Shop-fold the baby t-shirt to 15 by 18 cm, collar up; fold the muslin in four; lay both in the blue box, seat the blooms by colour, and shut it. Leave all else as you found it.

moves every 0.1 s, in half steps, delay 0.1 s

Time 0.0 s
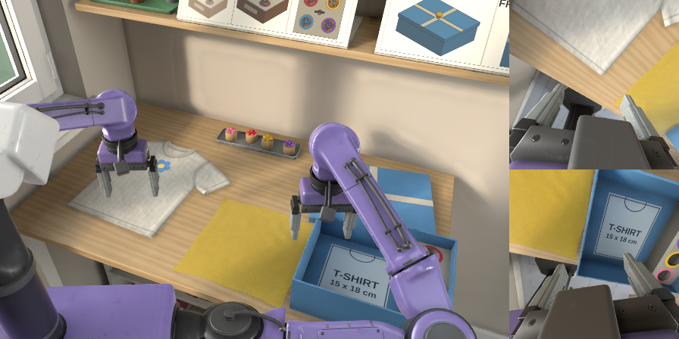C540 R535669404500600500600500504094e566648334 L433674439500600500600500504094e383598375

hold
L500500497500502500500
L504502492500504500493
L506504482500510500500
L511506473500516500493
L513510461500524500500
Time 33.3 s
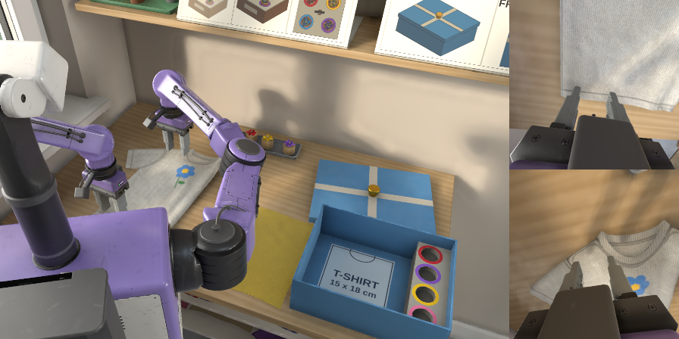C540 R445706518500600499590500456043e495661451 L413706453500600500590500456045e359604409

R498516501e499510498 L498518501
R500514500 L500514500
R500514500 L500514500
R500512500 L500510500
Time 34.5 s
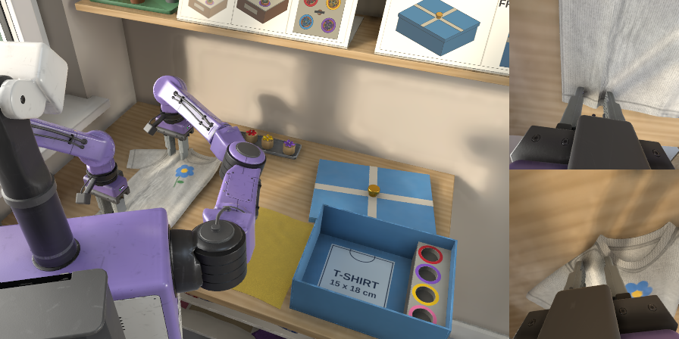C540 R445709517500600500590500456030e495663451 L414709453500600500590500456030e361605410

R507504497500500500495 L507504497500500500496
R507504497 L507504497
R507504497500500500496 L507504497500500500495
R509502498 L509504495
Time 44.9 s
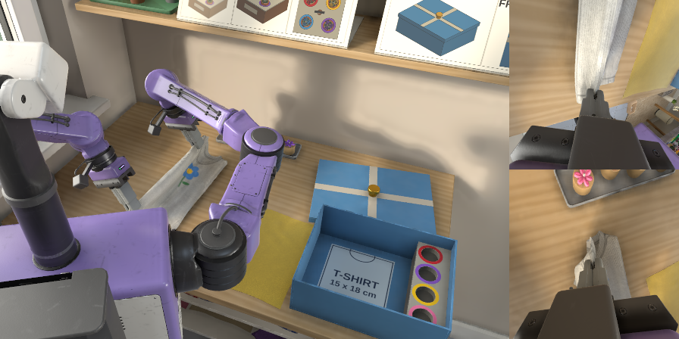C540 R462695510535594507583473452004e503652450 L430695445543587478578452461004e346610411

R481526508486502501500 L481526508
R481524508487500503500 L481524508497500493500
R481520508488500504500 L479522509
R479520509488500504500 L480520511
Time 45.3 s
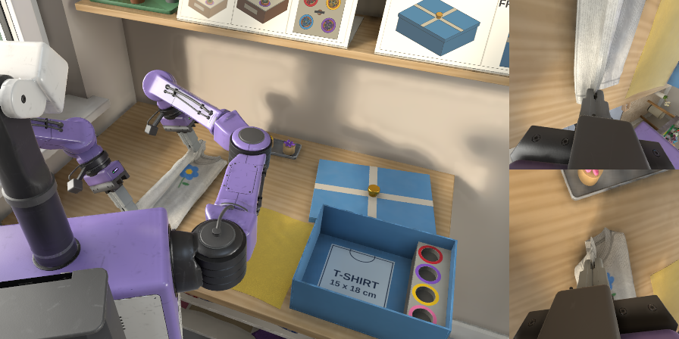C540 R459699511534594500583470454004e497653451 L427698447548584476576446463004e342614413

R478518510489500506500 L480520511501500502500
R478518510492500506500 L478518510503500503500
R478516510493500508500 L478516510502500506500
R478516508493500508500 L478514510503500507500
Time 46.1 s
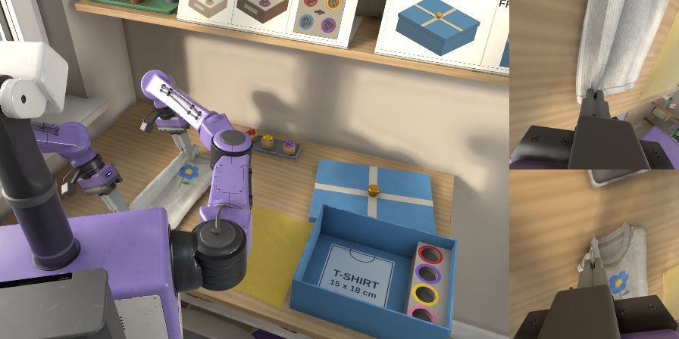C540 R453703514527596491585472456004e488655452 L421703450545587478578450462004e341615413

R482508509500500510500 L482508509506500513500
R482508509500500510500 L482508509508500517500
R482506509500500510500 L483506508508500517500
R483506508500500510500 L483506508508500517500
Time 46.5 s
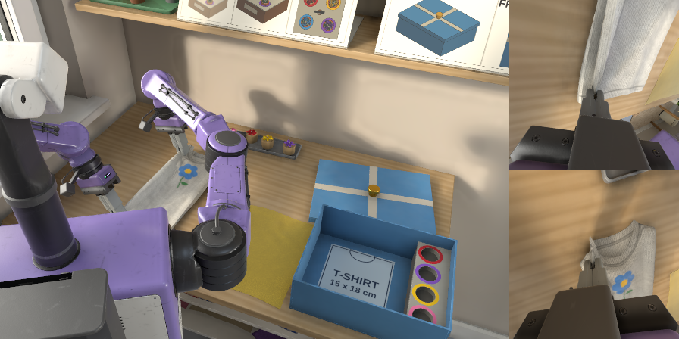C540 R450705516522597491587476457004e485656452 L418705451538590481581457460004e344612412

R485504507502500509500 L487504506507500515500
R488504504501500507500 L490504503
L493502503503500507500
L496502501
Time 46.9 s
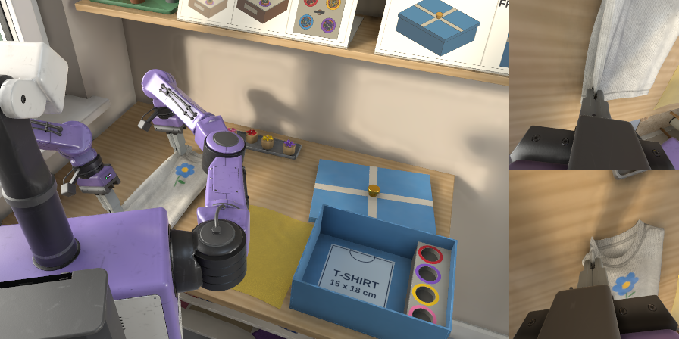C540 R447705517518598491588480457004e484656452 L416705452532593484584464459004e347610411

R498500501501500502500
hold
hold
hold
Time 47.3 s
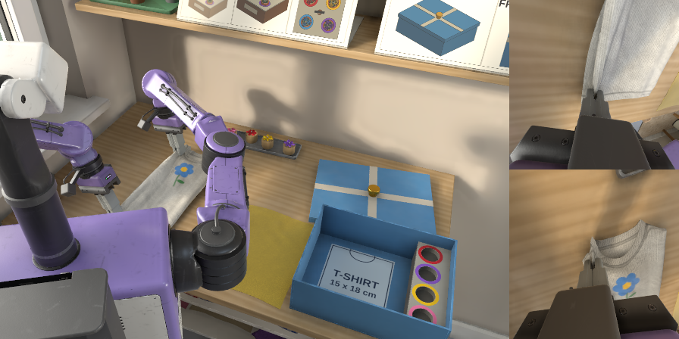C540 R447706517517598492588481456004e484656452 L415706452531594485584466458004e347610411

R500498500501500502510 L500500500500500500510
R500498500501500504512 L498500501500500500512
R497498500503500507500
R497500500505500509504 L496500501500500500505
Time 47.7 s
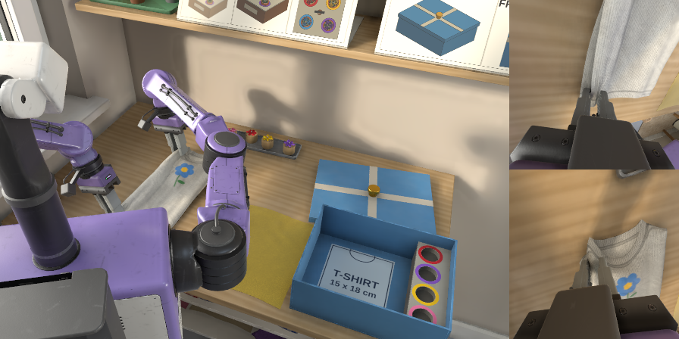C540 R447705517516598492588482456016e486657452 L415706452531594485584466458016e347610411

R496498501503500507500 L496498501501500502500
R494496502502500506504 L494496502501500502503
R493494503 L494492502502500506500
R493492503501500504500 L493490503502500506500
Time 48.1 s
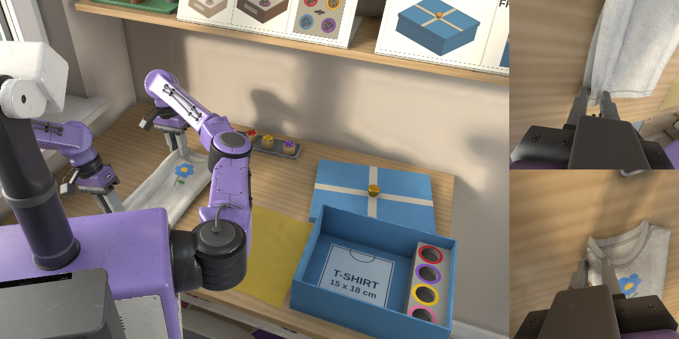C540 R447705517512599494589486456024e488657452 L415705453530594485584466458024e347609411

R491490505503500503500 L491488505503500507500
R491486505504500502503 L489486506505500509503
R487484506506500501500 L488486504505500509500
R485482507507500502500 L487484506506500511500
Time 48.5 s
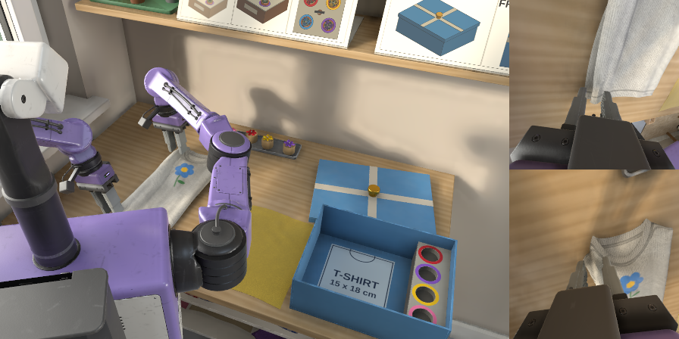C540 R445704518511599495589488456027e487656452 L414704453527595486585470458027e348608410

R485480507507500502500 L487482506506500511500
R485480507510500502500 L487480506506500513503
R488478504510500502500 L489478506506500513500
R491478505511500501506 L491478505507500515504
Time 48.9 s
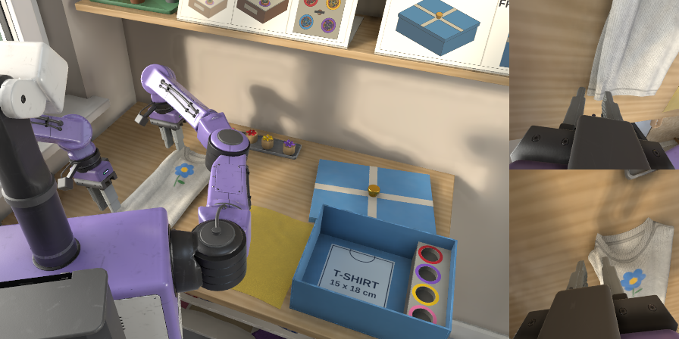C540 R443701519510599498589490456027e486655452 L412701454522597489587476457030e350605408

R495476504513500503500 L493476503508500517500
R500476503513498503505e527500499 L496474501511500520504
R504474502514498504500 L502472499510500522500
R507474499514498504503 L505472496512500524500
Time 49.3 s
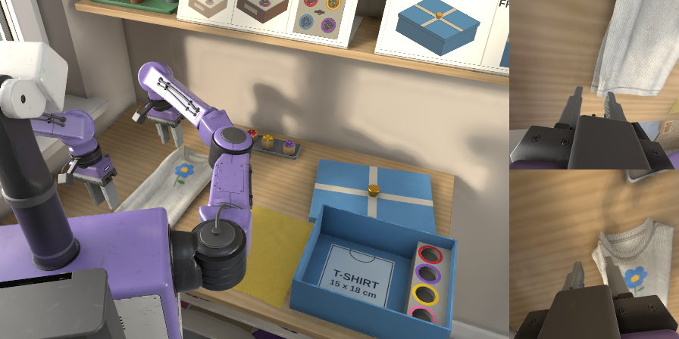C540 R442697519509599505589494455037e490654452 L410698455513599494589486456038e356600404

R510474497512500506500 L509474495509500521500
R512476493509500505500 L512478496508500517504
R517478483505502503500 L514484491504500512500
R527480473501504502500 L517490489
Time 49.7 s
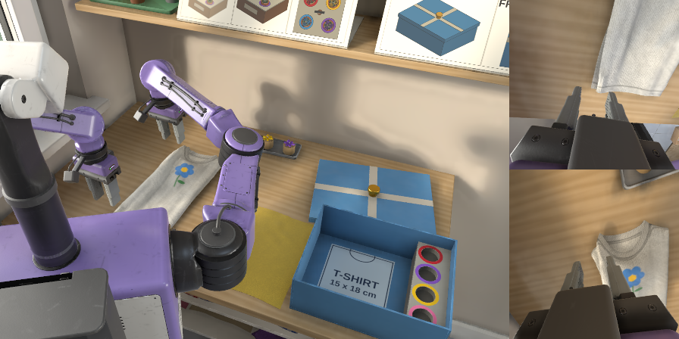C540 R444694519506599512590500456040e496653451 L412694454502600499590498456042e362597401

R540480457497510503500 L520492486e512496496
R553480444494514505504 L521494485
R564482430491520505500e594494473 L521496485
R572482421489522506500e599494466 L522496482500500500503e509496495
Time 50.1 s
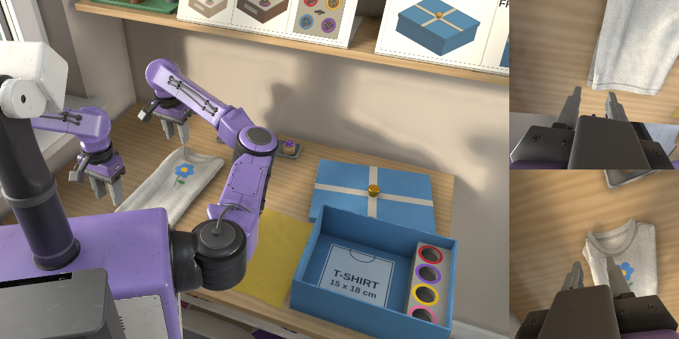C540 R448691514506599511588500452044e503652450 L414693453500600500590500456042e364596400

R577484414488524507500e602490458 L522496482
R579486413488524507500e600490452 L522498482
R571486416488524507500e590492453 L520496484
R565488424488520504500 L517496486
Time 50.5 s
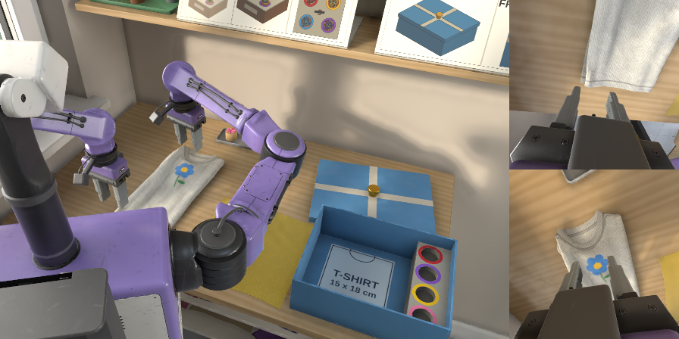C540 R459689503503600506582501443044e518651444 L417692450500600500590500456045e365595399

R551490438491516505500 L514498489
R539494456493512503500 L509500492
R524496473494508502500
R511498486
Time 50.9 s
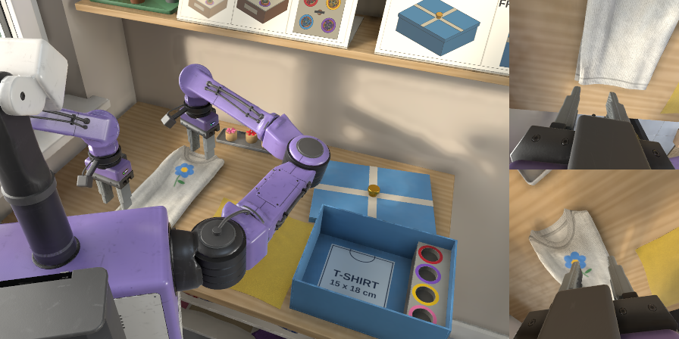C540 R468687492500600501576501435044e530650437 L420692448500600500590500456045e367594399

hold
hold
hold
R500500497500498500500 L501500502500502500500
R500500497500494500500 L501500504502504499500
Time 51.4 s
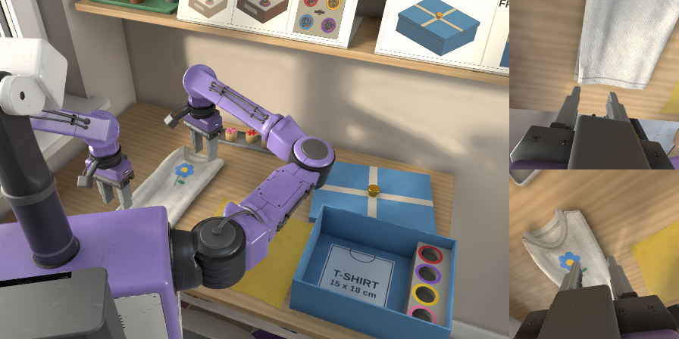C540 R469687491500600500575500434044e531649436 L420692448500600500590500456045e367594399

R501500494502488499500 L502500512502510499500
R501502492502480499503 L501500517502516499500
R500502487502474499500 L500500523502522499500
R500504484502466499500 L501502527502528499503
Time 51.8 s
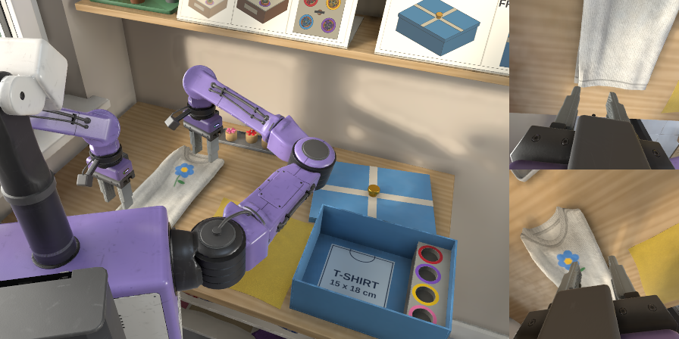C540 R469687489500600501580500440047e531650436 L420692450500600500586500450045e366595400

R501504482503462500500e509512492 L501502533503534497500
R499506480504456499500e511516491 L502502537503538497500
R501506479504452499500e511518491 L502502540503540497500
R500506477504448499503e511518491 L502500544503544497500e490522519
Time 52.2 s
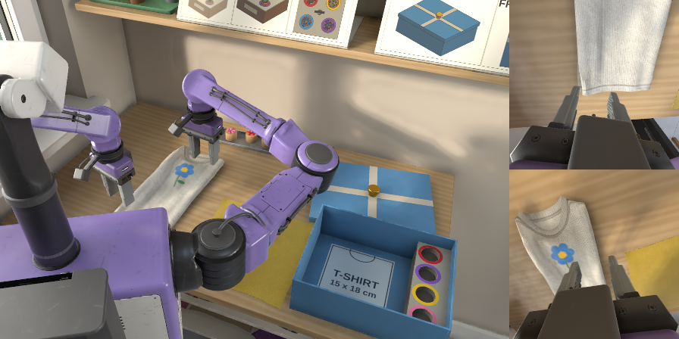C540 R469688487500600503591501458047e533652435 L420692455502600501576499435048e364600404

R501506479503446497500 L504502546503546497500e483528537
R500508477503444497500 L504502546503546497503
R501508479504444499500 L504504546503546497500
R498510478504444499500e512518490 L504504546503546497500e489526524
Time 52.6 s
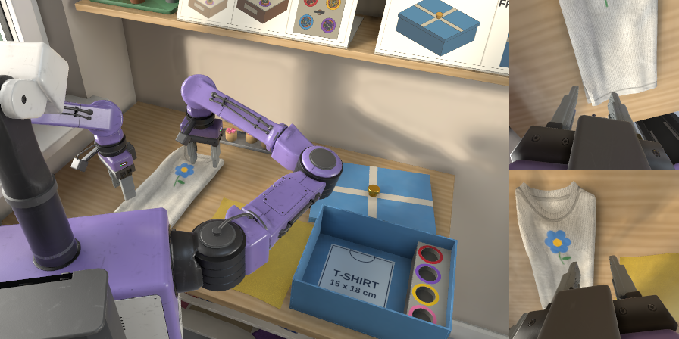C540 R469689484500600505599500485050e535653433 L421692462503600502559500419051e362604409

R499508480504446499500e511520488 L504502543502546496500e487538531
R501508482504448499500 L504502540502544496500e488538530
R497508484503450500500 L505504537502542496500e487538529
R496508485502452499500 L505504535502538496500e493534526
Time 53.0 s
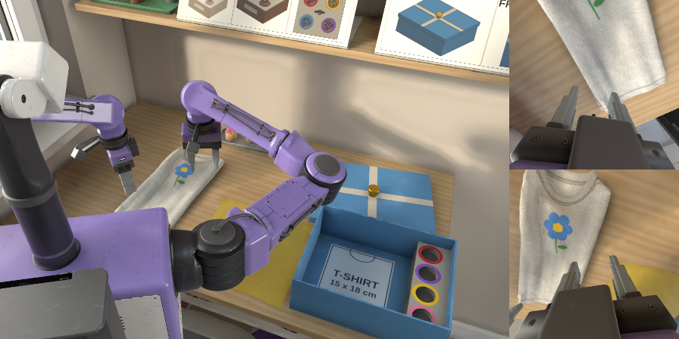C540 R469690481499600507599500513050e537656431 L422693468506600502538499408051e360609414

R494510487502452499500 L509506534503538497500e497534525
R493510488503452500500 L511506532503540497500
R488514489503450503500 L515508534502542496500
R487516490503448503500 L516510533502544496500
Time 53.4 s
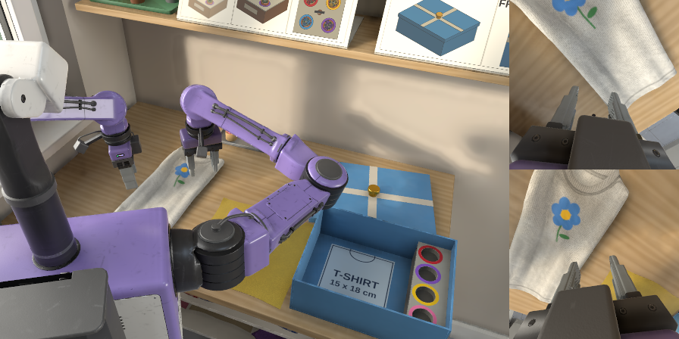C540 R468691479498600508594500534050e537658431 L423694473508600501521500402051e360613416

R483516488503446503500 L518512535499544496500
R481518490504444502500e497524500 L521512535499544496500
R478518489504446502500e496526501 L522514534499544496500
R477518490503446503500e494526502 L524514532501542494500
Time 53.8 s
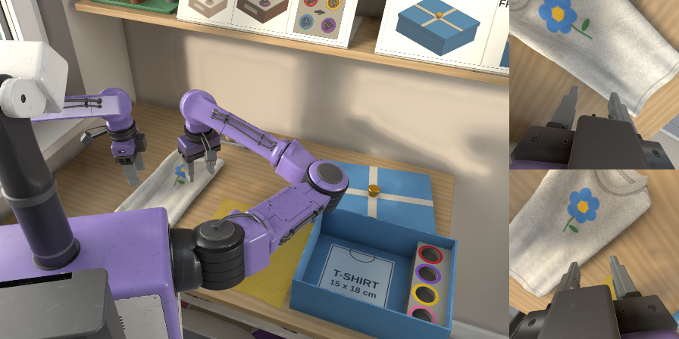C540 R465694477494599508579500561050e538661430 L426695478510599499496499400051e362621422

R477518490503448503500e496522501 L522514531502542496500
R478516489503450503500e496520501 L522514531502540496500
R478516489503454503500e496518501 L523512528500538497500
R480516491503458503500e496518501 L520512525500534497500
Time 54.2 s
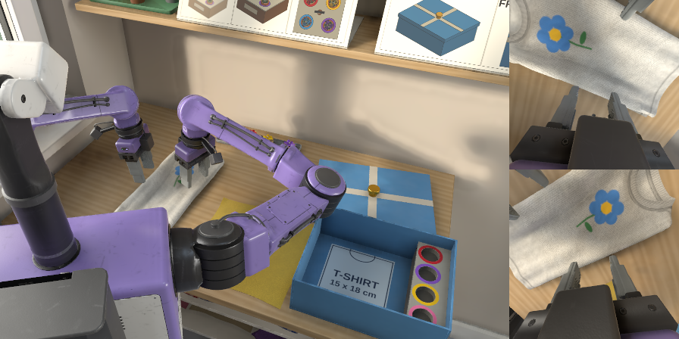C540 R462697476490599507560500580050e537665430 L429698483512599497475500403051e366628425

R482514494503464503500e496516501 L518510522500528497500
R485512494501470502500e494516502 L514508517500524497500
R488508494501476502500 L511506514500518497500
R492506496 L508504509499514498500
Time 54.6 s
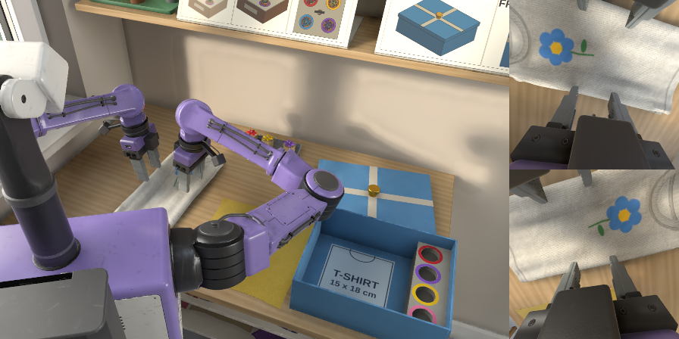C540 R460699475488599506547500588050e536666431 L432699486512599495463500407051e370632426

R496504498500490500500
R497502500
L501500502
hold
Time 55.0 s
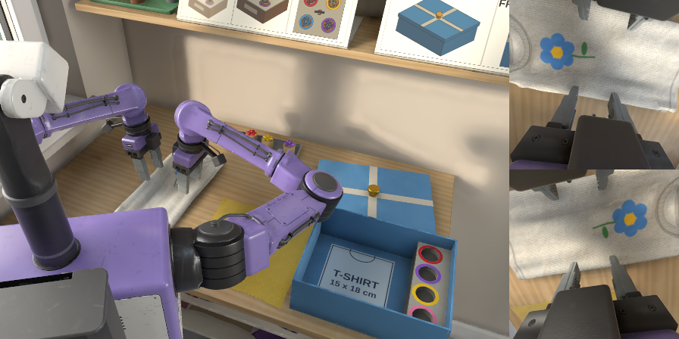C540 R459699475487599505542500591050e536667431 L432699487512599494458499409051e372634426

hold
L500500500
hold
R500502500 L500504500
R500506500 L500508500
R500514500 L500514500
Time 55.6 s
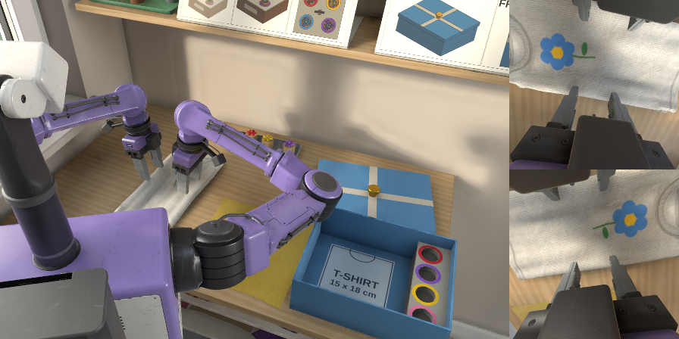C540 R459700475487599505542500591050e535667431 L433700487512599494458499409051e372635426

R500520500 L500520500
R499526498 L499524498
R499528498 L499528498
R500526500 L500526500
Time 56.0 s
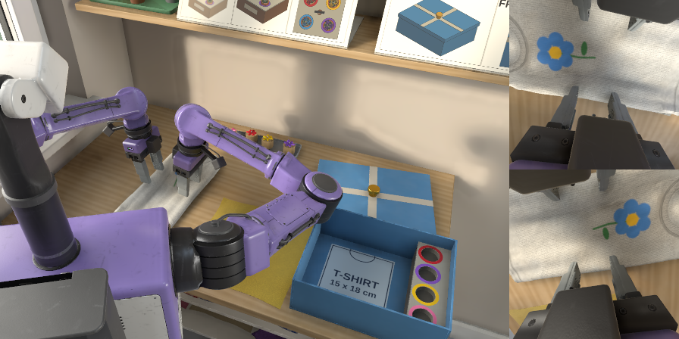C540 R459703475488599505542500591050e536669430 L433703487513599494458499409051e372636427

R500524500 L500524500
R500520500 L500520500502500499497
R502518499 L500518500502500499509
R502514499 L499514498
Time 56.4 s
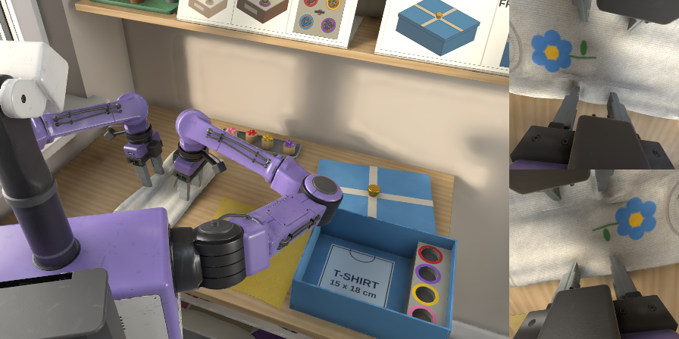C540 R459706475488599505542500591050e536670430 L433706487513599494458500409050e372637427

R500512500 L499512498500500500500
L500510500
R500508500
hold
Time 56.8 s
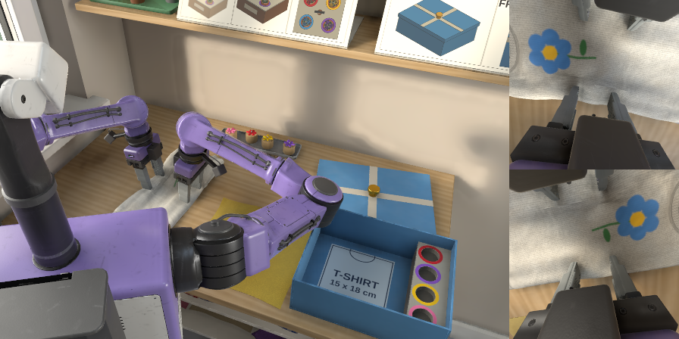C540 R459708475488599506542500591050e536670429 L433708487513599494458500409050e372638427

hold
hold
R500502500500500500496 L500504500500500500496
hold
hold
